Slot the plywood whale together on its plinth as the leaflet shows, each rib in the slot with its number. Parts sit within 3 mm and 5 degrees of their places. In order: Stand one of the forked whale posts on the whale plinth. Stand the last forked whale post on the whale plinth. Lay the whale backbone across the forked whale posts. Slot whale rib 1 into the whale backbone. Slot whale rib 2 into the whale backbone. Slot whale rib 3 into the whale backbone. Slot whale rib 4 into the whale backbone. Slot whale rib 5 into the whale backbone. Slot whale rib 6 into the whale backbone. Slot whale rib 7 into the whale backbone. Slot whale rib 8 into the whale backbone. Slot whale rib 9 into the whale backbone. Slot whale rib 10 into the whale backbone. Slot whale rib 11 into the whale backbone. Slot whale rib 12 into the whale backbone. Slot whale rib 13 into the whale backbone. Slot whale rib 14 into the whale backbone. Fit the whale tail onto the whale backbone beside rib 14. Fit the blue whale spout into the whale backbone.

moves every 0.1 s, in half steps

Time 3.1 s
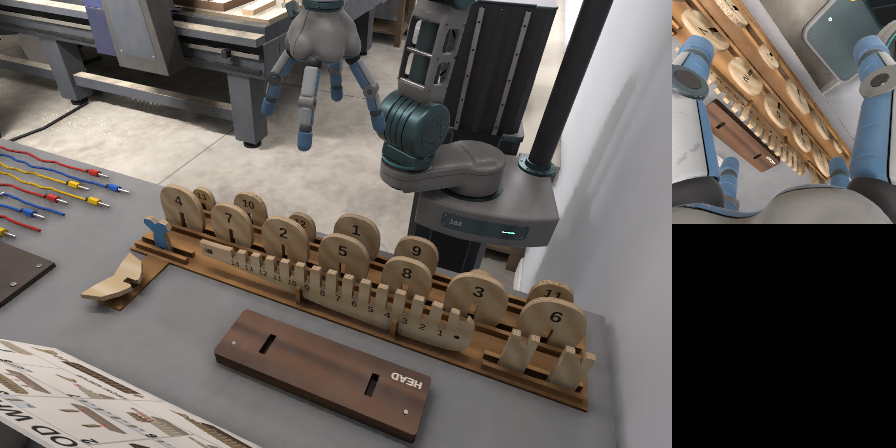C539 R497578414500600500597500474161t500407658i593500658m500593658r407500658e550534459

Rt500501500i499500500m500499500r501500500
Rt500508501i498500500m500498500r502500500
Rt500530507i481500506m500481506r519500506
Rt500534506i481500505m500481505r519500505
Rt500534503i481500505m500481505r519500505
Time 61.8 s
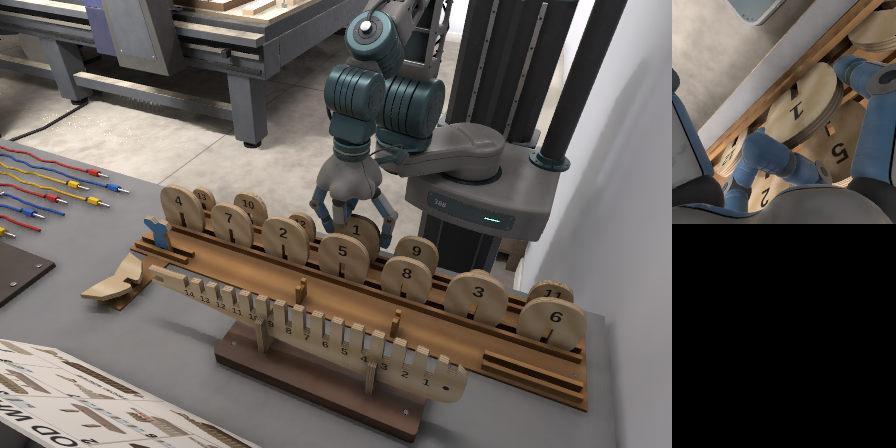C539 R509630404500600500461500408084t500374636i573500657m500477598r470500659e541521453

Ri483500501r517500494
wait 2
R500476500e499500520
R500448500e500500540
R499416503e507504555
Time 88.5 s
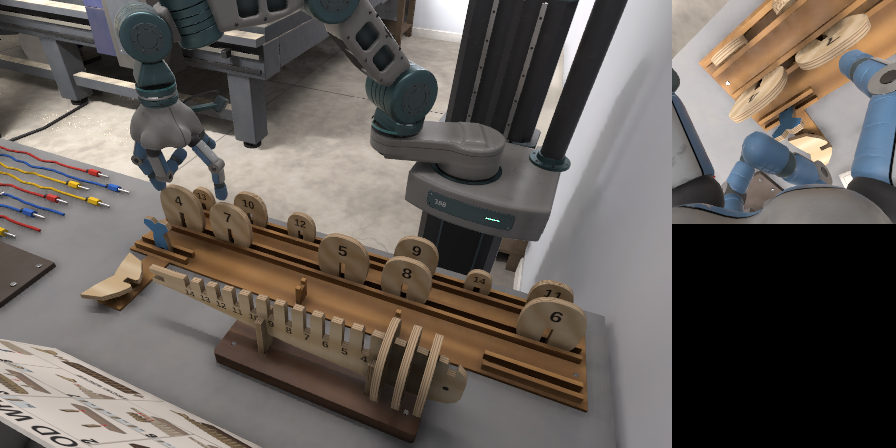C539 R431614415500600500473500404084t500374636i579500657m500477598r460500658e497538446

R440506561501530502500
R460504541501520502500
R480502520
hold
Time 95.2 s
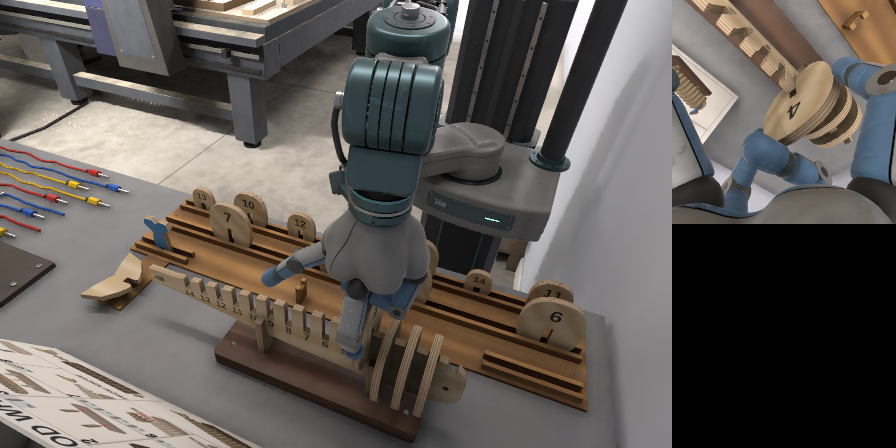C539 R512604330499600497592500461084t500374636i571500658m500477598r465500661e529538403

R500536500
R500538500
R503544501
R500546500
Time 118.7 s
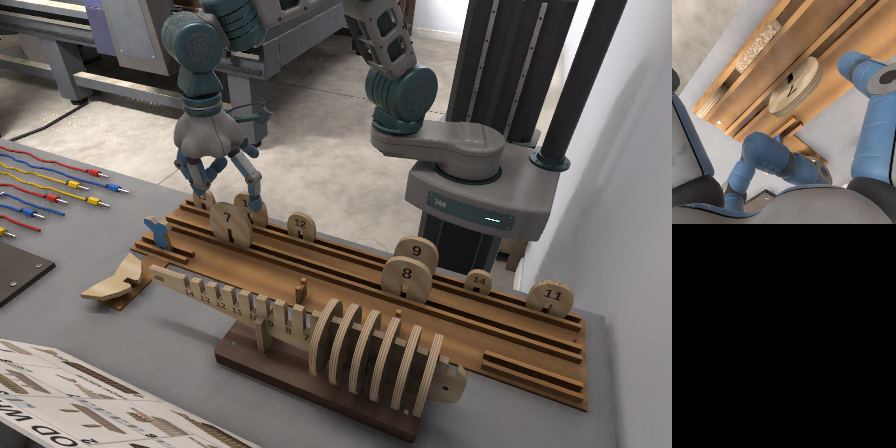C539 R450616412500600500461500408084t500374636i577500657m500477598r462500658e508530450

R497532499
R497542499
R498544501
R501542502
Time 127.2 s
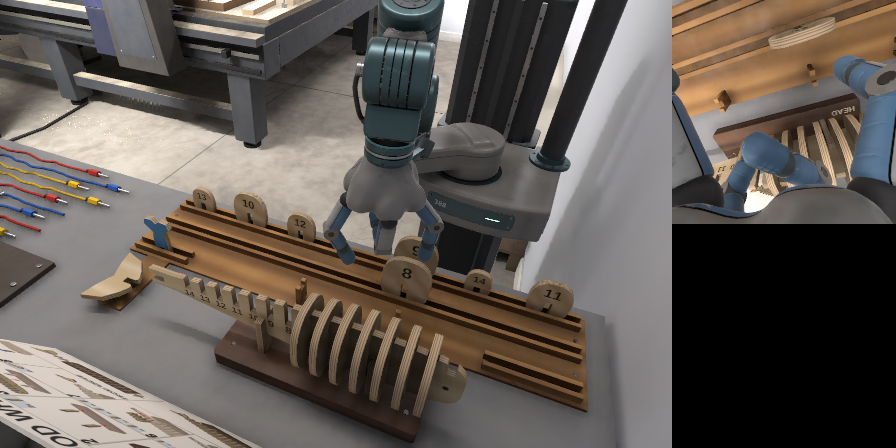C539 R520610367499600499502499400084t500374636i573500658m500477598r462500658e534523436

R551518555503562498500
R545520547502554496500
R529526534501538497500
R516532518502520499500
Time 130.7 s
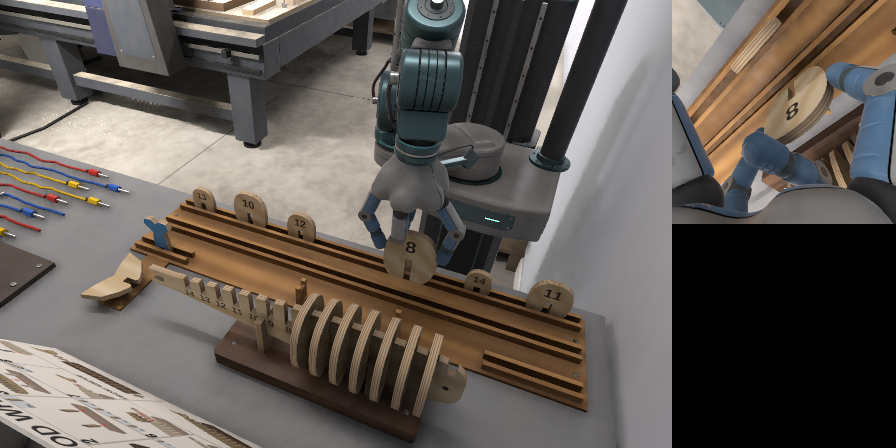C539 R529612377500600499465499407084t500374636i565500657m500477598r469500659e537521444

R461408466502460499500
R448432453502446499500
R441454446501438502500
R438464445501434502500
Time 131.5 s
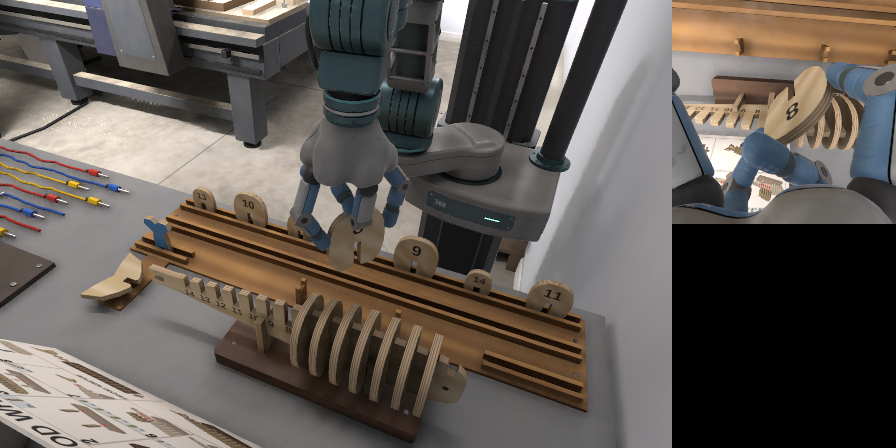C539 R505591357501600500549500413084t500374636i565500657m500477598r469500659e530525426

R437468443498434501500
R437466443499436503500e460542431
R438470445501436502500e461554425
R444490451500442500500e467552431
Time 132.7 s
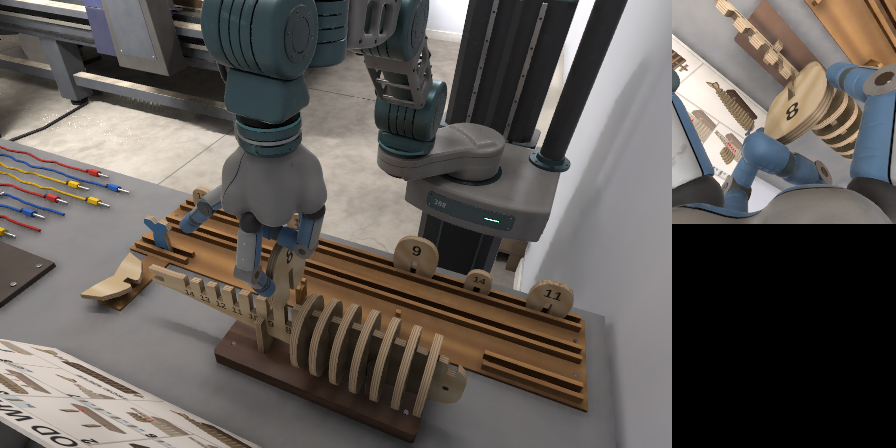C539 R487592341500600500592500461084t500374636i565500657m500477598r469500659e519539405

R499516503498500501500
R501536502497500502500
R499548503
R501552502
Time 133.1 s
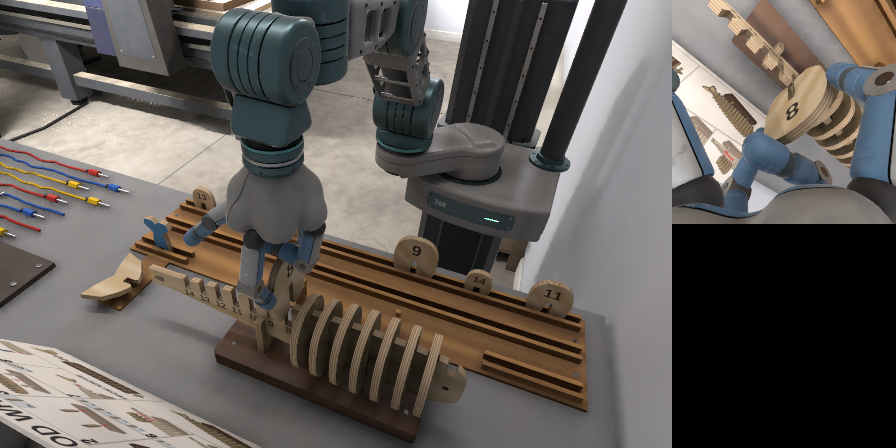C539 R486599342499600499592500460084t500374636i565500657m500477598r469500659e519539407

R500550500
R500544500
R500536500
R500532500
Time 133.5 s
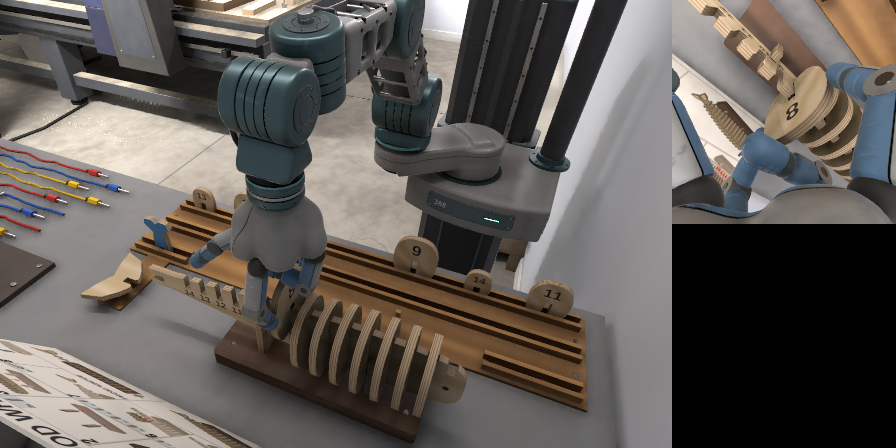C539 R487608342499600499592500461084t500374636i565500657m500477598r469500659e518540408

R500534500
R500540500
R500542500
R500538500e494514502
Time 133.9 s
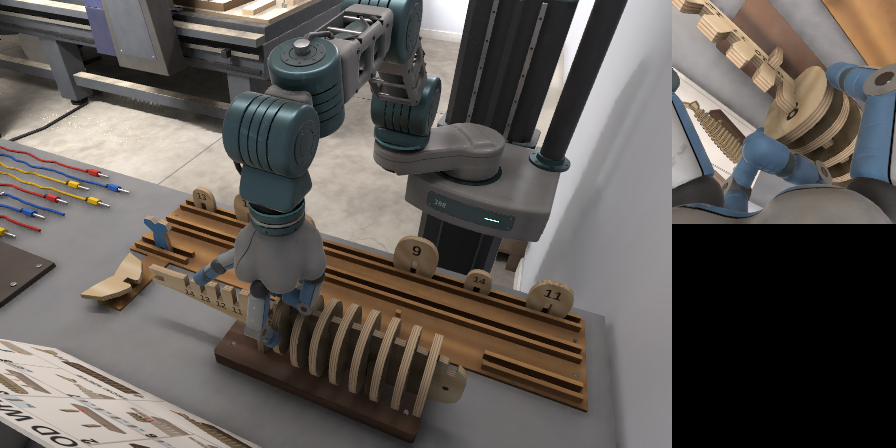C539 R487616342499600499592500461084t500374636i565500657m500477598r469500659e517541407

R500522500
hold
hold
hold
hold
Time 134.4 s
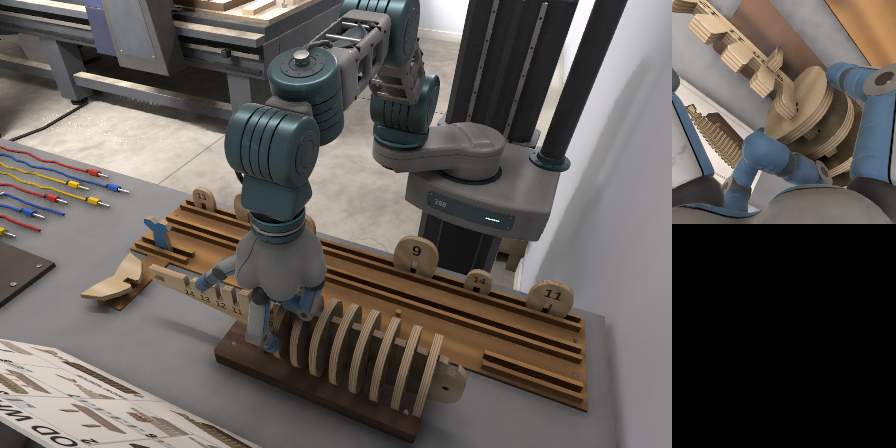C539 R487618342499600499592500461084t500374636i565500657m500477598r469500659e517543408

Ri508500500r490500500
Ri511500500r492500499
Ri512500499r493500498
Ri505500500r490500499
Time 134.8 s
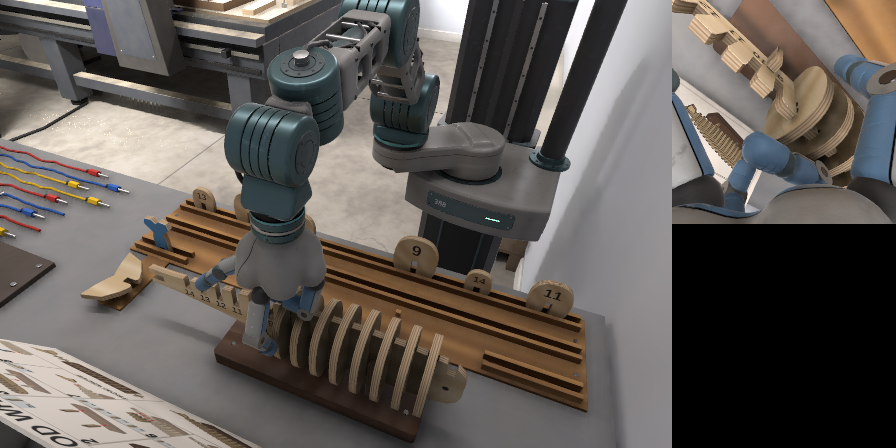C539 R487618342499600499592500461084t500374636i574500657m500477598r462500658e517543408

Ri498500500
Ri495500500r495500500
hold
hold
hold
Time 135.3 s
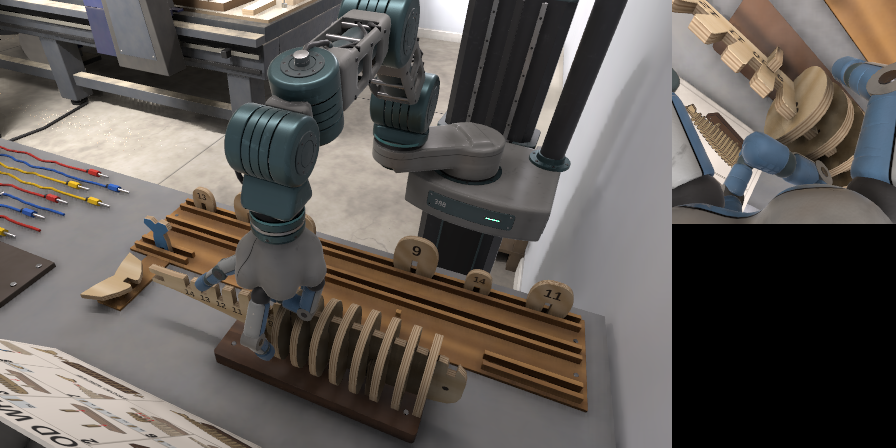C539 R487618342499600499592500461084t500374636i571500657m500477598r455500658e517543408

R500478500
R502454503500502500500
R509428511500508500500
R523420524500520500500
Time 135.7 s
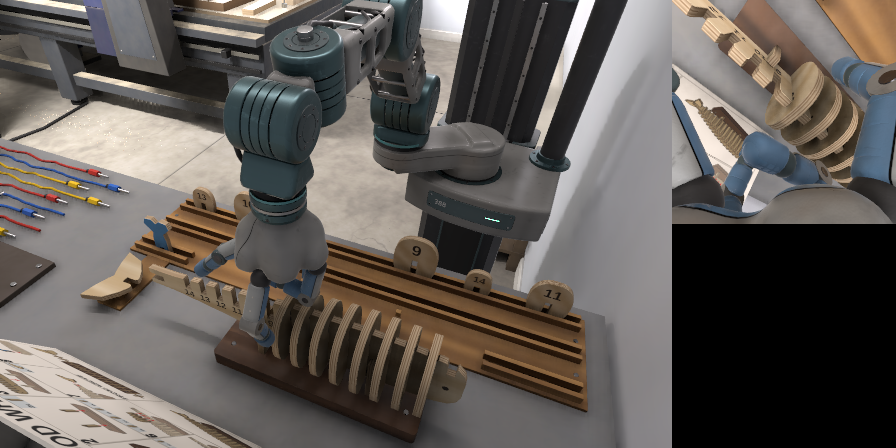C539 R487610343499600498591500458084t500374636i571500657m500477598r455500658e518540409

R544450545500540500500
R562490565501556497500
R571514576501564497500
R572522577501566497500
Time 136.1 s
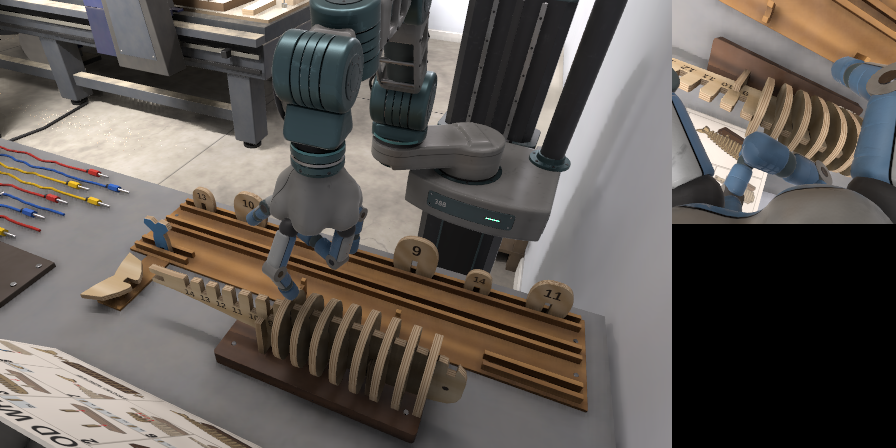C539 R499605354499600498570499429084t500374636i571500657m500477598r455500658e524531423

R574526576502566499500
R573526574502564496500
R574528576502564496500
R574528576501566497500
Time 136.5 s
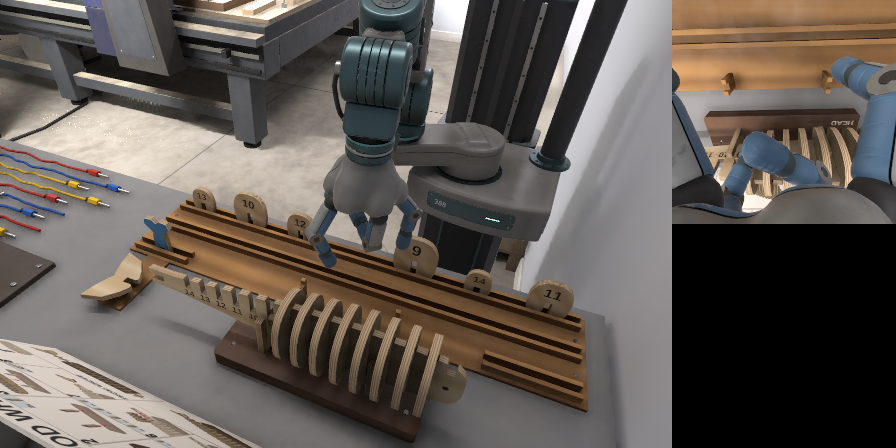C539 R514610370499600499530499404084t500374636i571500657m500477598r455500658e531525438

R574526576502566499500
R571526576502564496500
R568524571502560496500
R560522563501554497500
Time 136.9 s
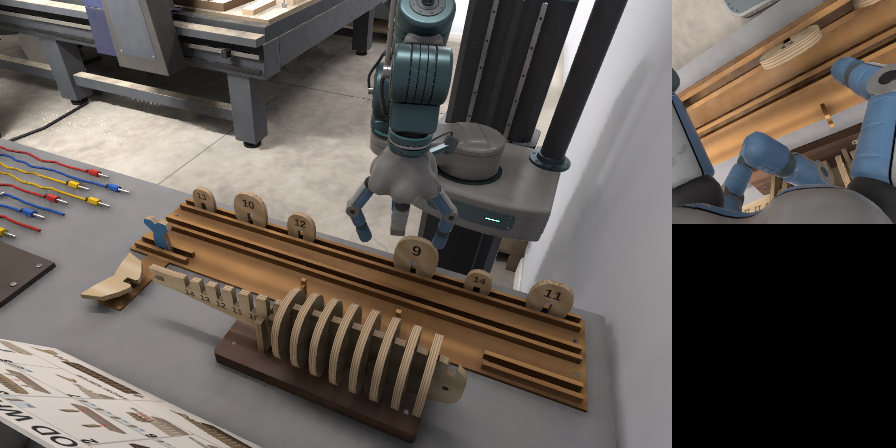C539 R529616385499600499483499401084t500374636i571500657m500477598r455500658e535522451

R549518549502542499500
R534512533502530499500
R518506517
R506502506501504497500
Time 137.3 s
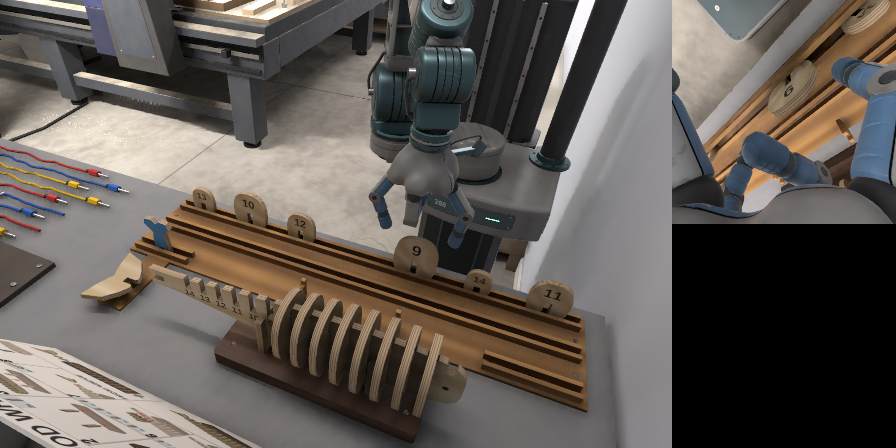C539 R537618393499600500461499408084t500374636i571500657m500477598r455500658e536521457

hold
hold
hold
R500516500
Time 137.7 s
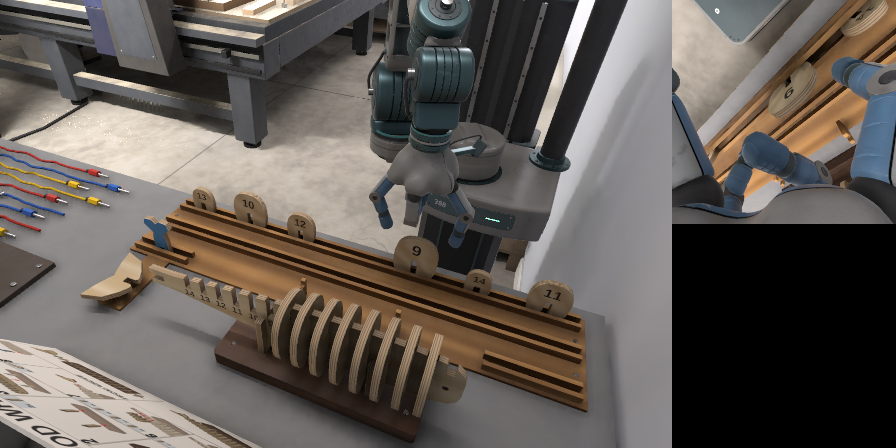C539 R537618393500600500461500408084t500374636i571500657m500477598r455500658e536521457

R500530500
R500540500
R500542500
R500540500e504510481
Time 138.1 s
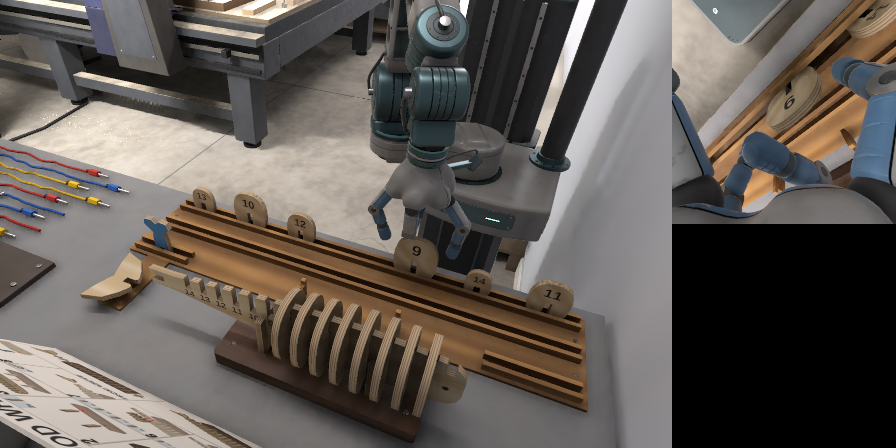C539 R537626393500600500461500408084t500374636i571500657m500477598r455500658e536521453

R500532500
R499518503
hold
hold
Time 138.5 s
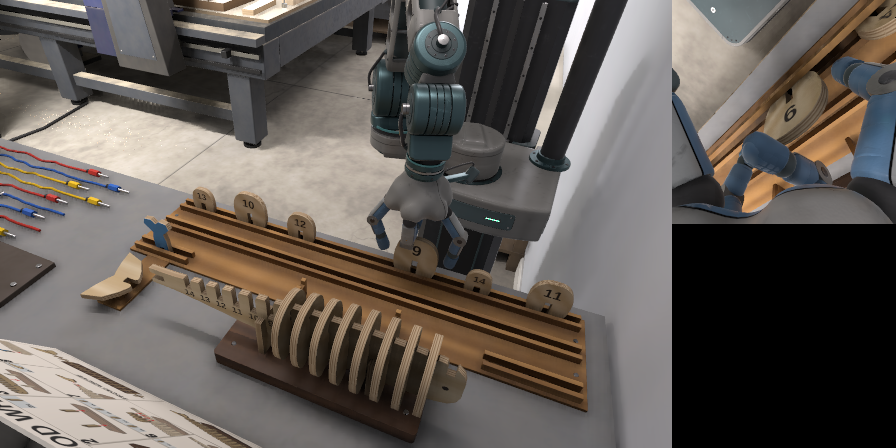C539 R537631392500600500461500408084t500374636i571500657m500477598r455500658e537523451

hold
hold
Ri483500500r510500501
hold
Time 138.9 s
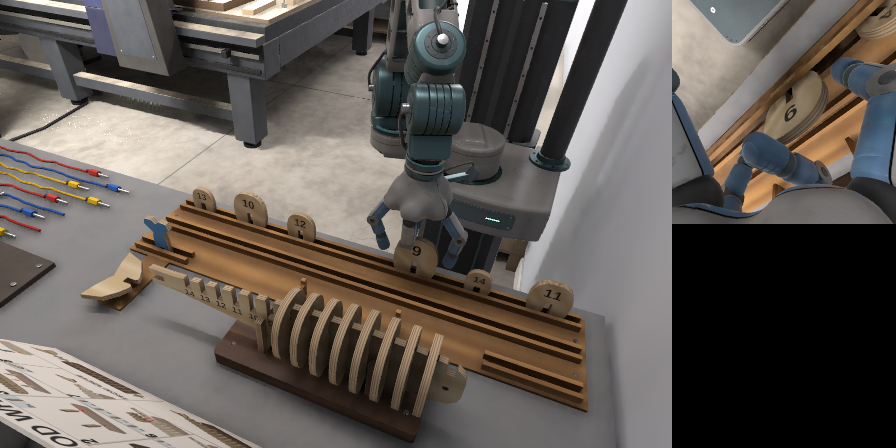C539 R537630393500600500461500408084t500374636i567500657m500477598r456500658e537523451

Rr510500500
Ri494500500r512500499
Ri495500500r513500498
Ri492500500
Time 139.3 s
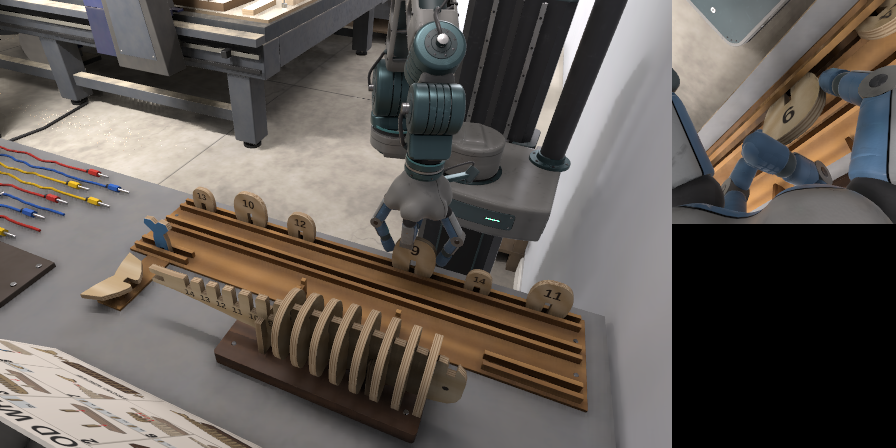C539 R537630393500600500461500408084t500374636i557500657m500477598r465500659e537523451

Ri488500500
Ri484500499
Ri482500498
Ri482500498
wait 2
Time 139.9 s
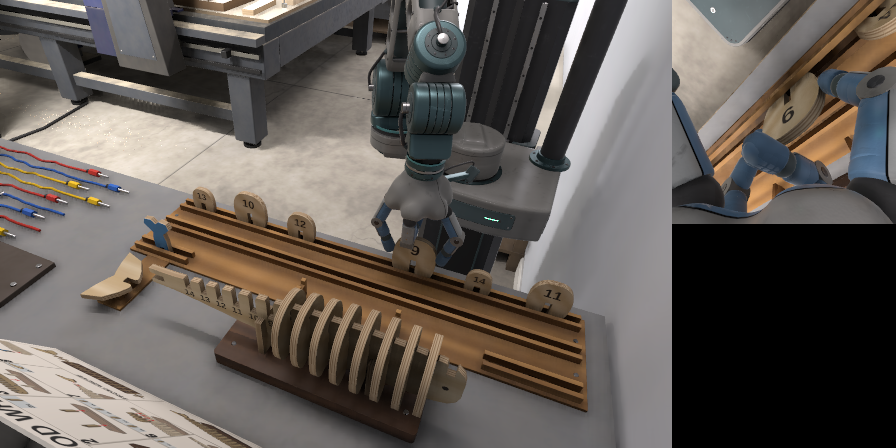C539 R537630393500600500461500408084t500374636i556500658m500477598r465500660e537523451

R500478500
R497450499500498500500
R487420487500490500500
R471408474500476500500
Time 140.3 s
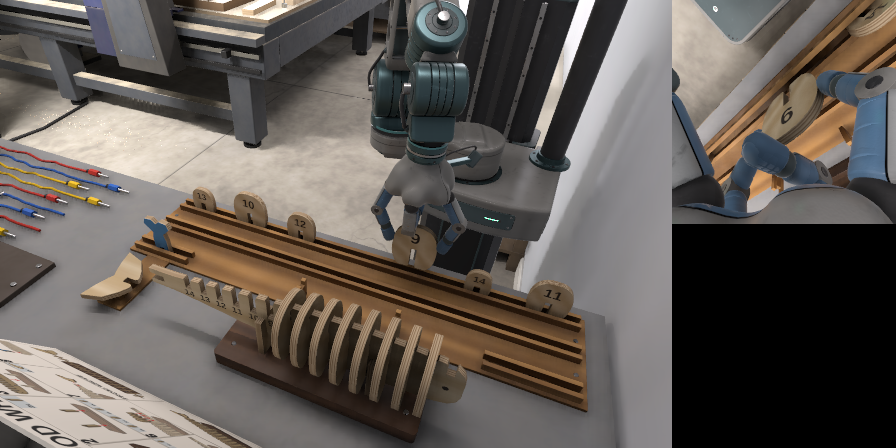C539 R536621392500600500464500407084t500374636i555500658m500477598r464500661e536522456

R447418451501458502500
R427436436501440502500
R416448426501432502500
R413452425500430500500
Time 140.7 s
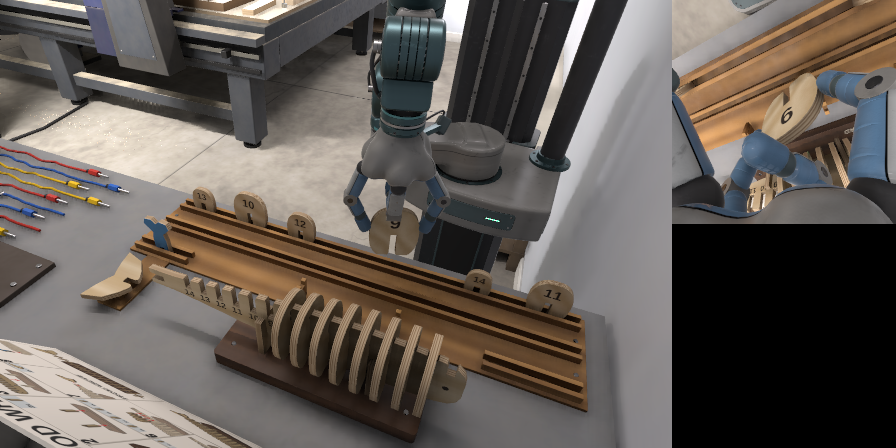C539 R522606380500600500502500400084t500374636i555500658m500477598r464500661e534522449

R413454425500430500500
R412454424501430502500
R412454424499430503500
R415454424498430501500
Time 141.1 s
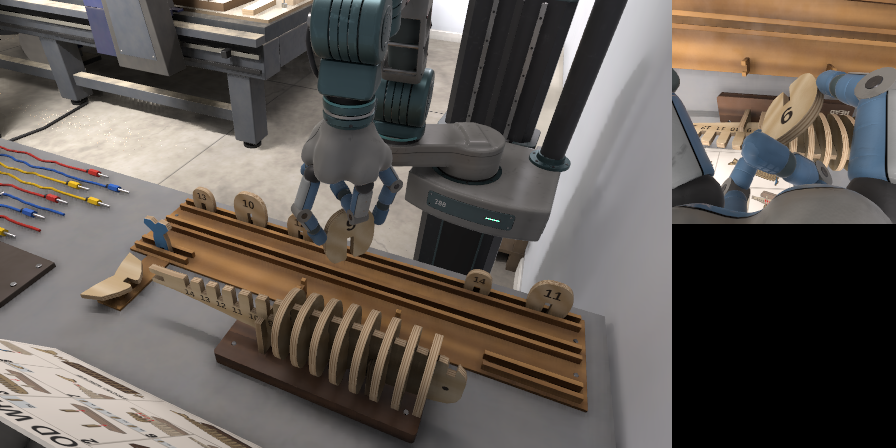C539 R504596365501600501550500414084t500374636i554500658m500477598r464500661e527526433

R413454425498430501500
R415458424498432501500
R422476429498438501500e463554407
R433498438498446501500
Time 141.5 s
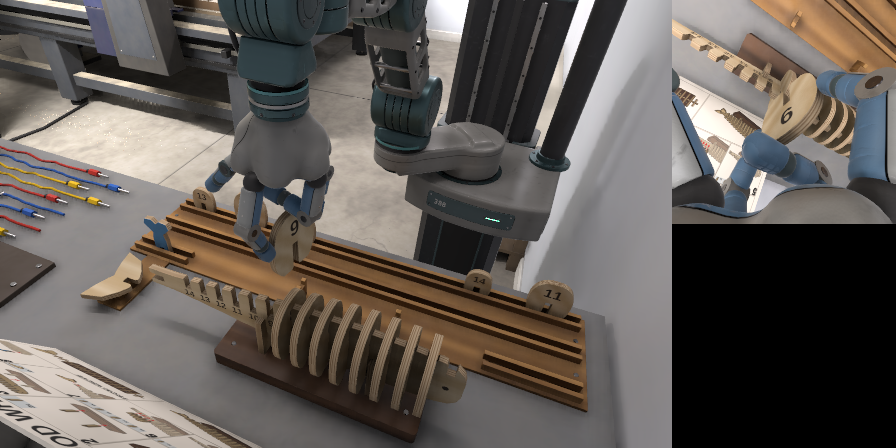C539 R488588352500600501582500443084t500374636i554500658m500477598r464500661e519535413

R457524464498466501500
R477540486499486503500
R496528498
R500510500
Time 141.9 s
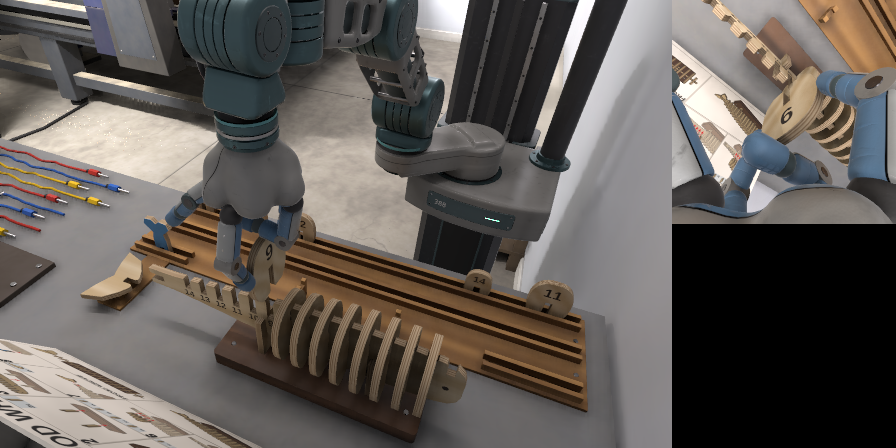C539 R481593346500600500592500461084t500374636i554500658m500477598r464500661e515540408

hold
hold
hold
R501516502498500501500e507490510
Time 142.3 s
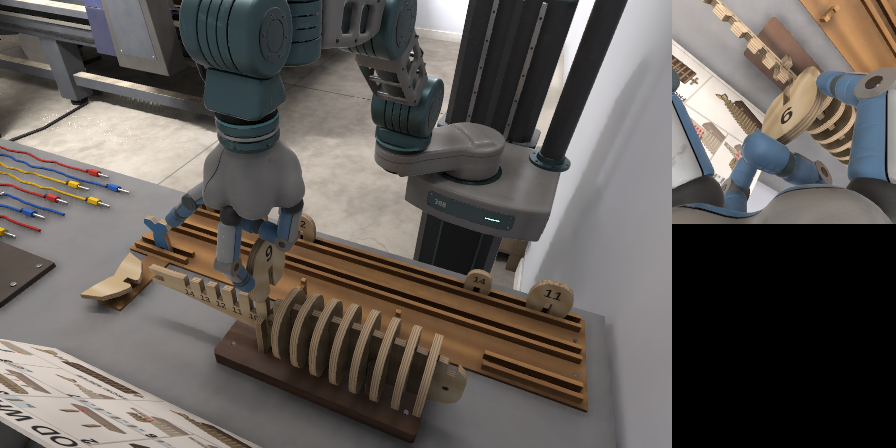C539 R481593346500600500592500461084t500374636i554500658m500477598r464500661e515540408

R501534504496500501500e508484519
R502546503e504492517
R501548502
R500548500
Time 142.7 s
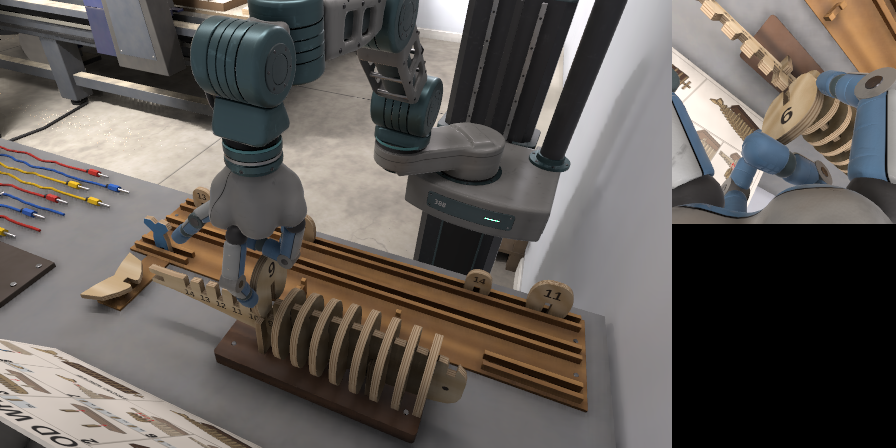C539 R481602346500600498592500461084t500374636i554500658m500477598r464500661e516539411

R500542500
R500534500
R498530501
R500534500
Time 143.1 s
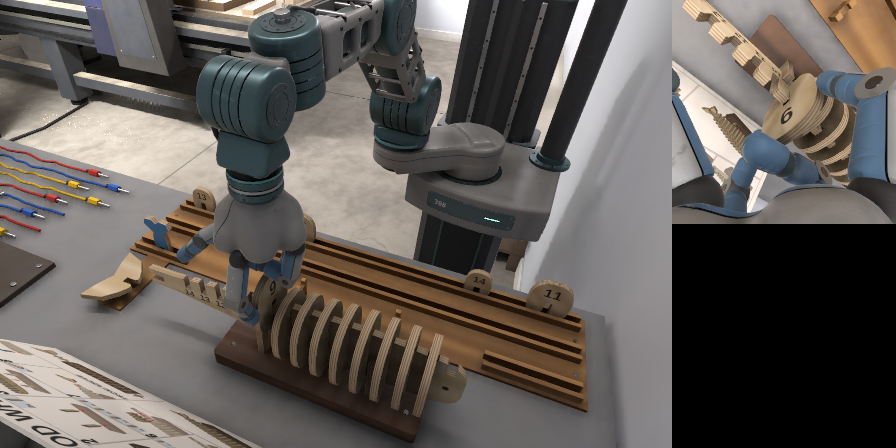C539 R481610346500600498592500461084t500374636i554500658m500477598r464500661e515540411

R500538500498500501500
R500540500
R500534500
R500520500
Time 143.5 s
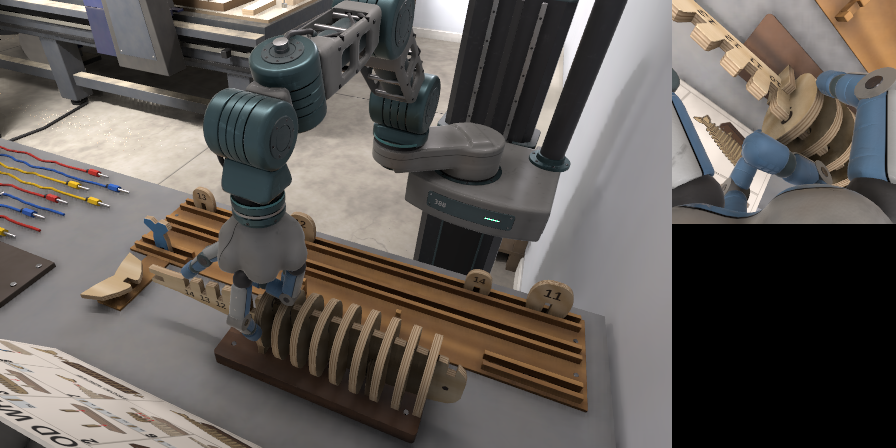C539 R481618346499600498592500461084t500374636i554500658m500477598r464500661e515541411

hold
hold
hold
Ri506500500r488500500
Ri510500500
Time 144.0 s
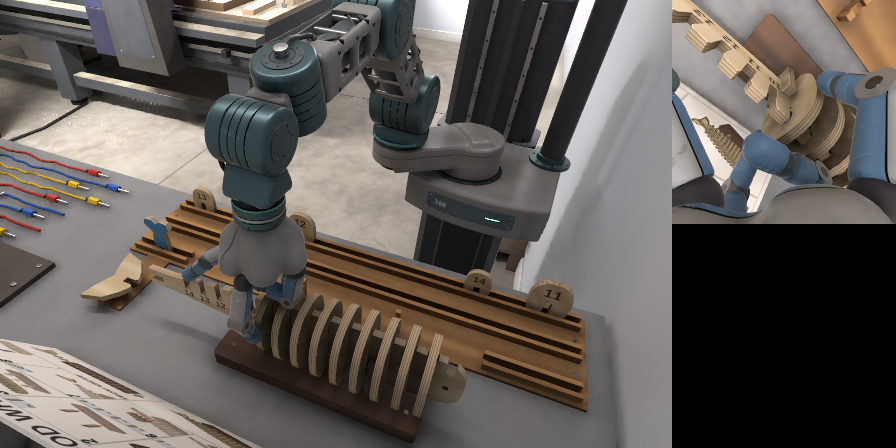C539 R481619346499600498592500461084t500374636i555500658m500477598r462500661e514541411

Ri513500500r488500500
Ri506500500r491500499
Ri498500499r497500498
Rr500500498
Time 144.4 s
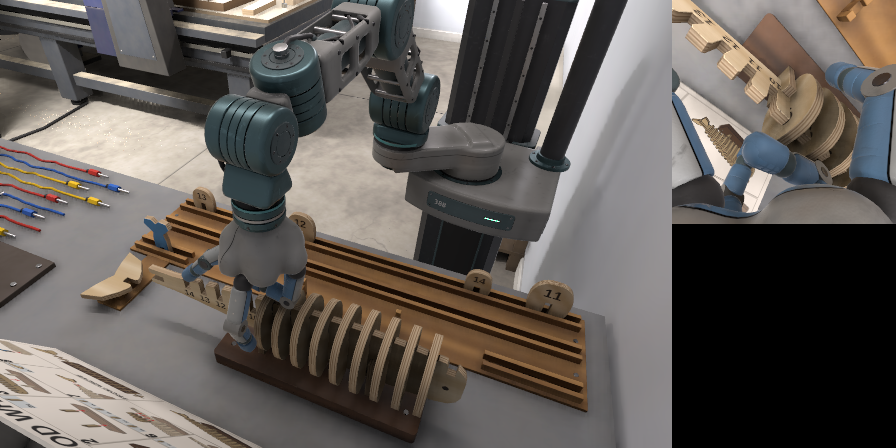C539 R481619346499600498592500461084t500374636i564500658m500477598r449500660e514541411

Ri496500499
Ri498500500r501500499
Rr500500499
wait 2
R500480500
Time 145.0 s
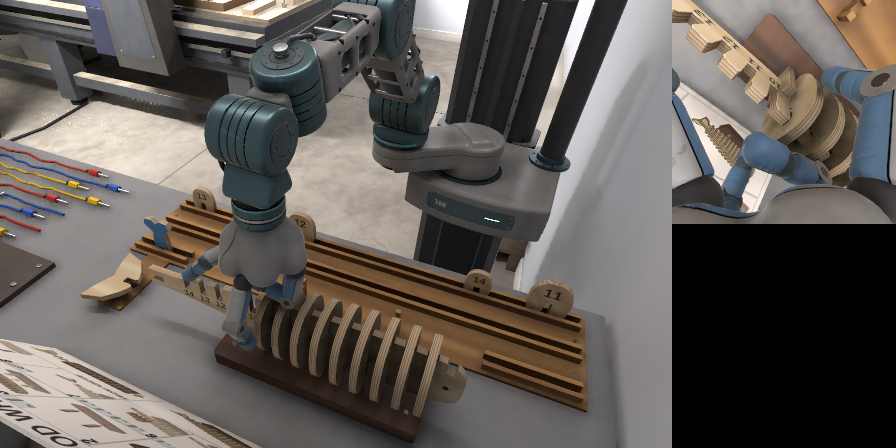C539 R481619346499600498592500461084t500374636i560500658m500477598r451500658e514541411

R499460506500504500500
R492454532500518500500
R484464563502536499500
R474484591502552499500
